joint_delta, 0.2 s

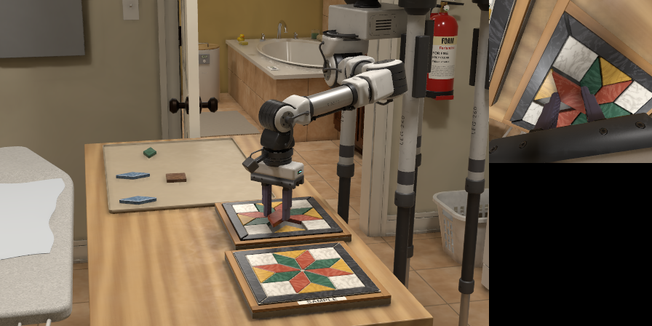R joints -79 97 99 71 80 84 -23, 688 433 51, -1 -1 -100, 53 -85 0, 37. Torso joints 654. Base. Camera 1436 1832 655, -41 -86 -29, -90 43 0

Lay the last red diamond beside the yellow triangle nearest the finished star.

R500499501500503496498494
